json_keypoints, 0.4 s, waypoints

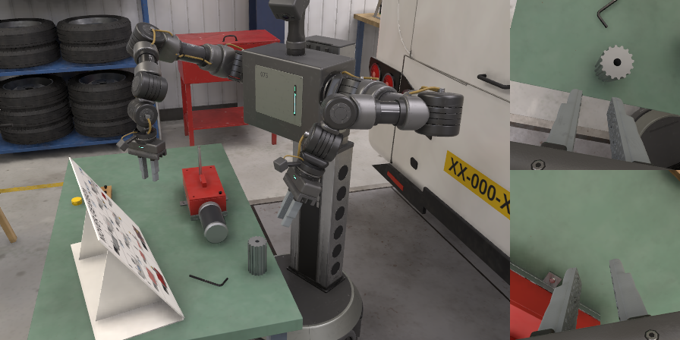R 572 -132 946, 0 1 -100, 34 -94 -1, 30. L 523 393 1006, 36 -21 -91, -50 -87 0, 27. Base. Camera 1262 1070 1633, -62 -65 -45, -72 69 -1
{"right": {"points": [572.5, -132.7, 1065.7, 564.0, -108.8, 945.8, 580.9, -155.4, 945.6]}, "left": {"points": [479.3, 418.4, 1114.9, 511.4, 373.1, 1006.0, 534.6, 413.4, 1006.0]}, "base": [0.0, 0.0, 0.000]}

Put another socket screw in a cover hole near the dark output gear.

{"right": {"points": [656.0, -269.4, 1046.4, 643.5, -247.4, 926.5, 668.1, -290.4, 926.3]}, "left": {"points": [479.0, 418.9, 1114.7, 511.0, 373.6, 1005.8, 534.3, 413.9, 1005.8]}}
